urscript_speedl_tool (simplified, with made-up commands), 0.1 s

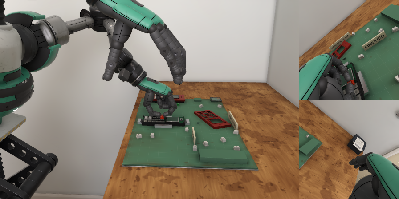R -13 110 479, 0 100 0, 100 0 -7, 96, tips 15 -12 123, 21 106 124, 4 106 125, -13 107 122, -28 104 102. L 41 335 851, 14 99 -1, -99 14 2, 0, tips 18 -35 106, 19 -55 108, 7 -44 66, -10 -41 60, -21 -40 54. Base. Camera 365, 0 31 95, 100 0 0

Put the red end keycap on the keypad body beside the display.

right: speedl(in_tool([0.000, 0.000, 0.000, 0.00, 0.00, 0.00]), a=5)
right: rq_move(0)
right: set_thumb([0.000, 0.000, 0.000])
right: set_index([0.000, 0.000, 0.000])
right: set_middle([0.000, 0.000, 0.000])
right: set_ring([0.000, 0.000, 0.000])
right: set_little([0.000, 0.000, 0.000])
left: speedl(in_tool([-0.008, 0.005, 0.012, 0.07, -0.05, 0.03]), a=5)
left: rq_move(254)
left: set_thumb([0.000, 0.000, 0.000])
left: set_index([0.000, 0.000, 0.000])
left: set_middle([0.000, 0.000, 0.000])
left: set_ring([0.000, 0.000, 0.000])
left: set_little([0.000, 0.000, 0.000])
set_base([0.000, 0.000, 0.00])
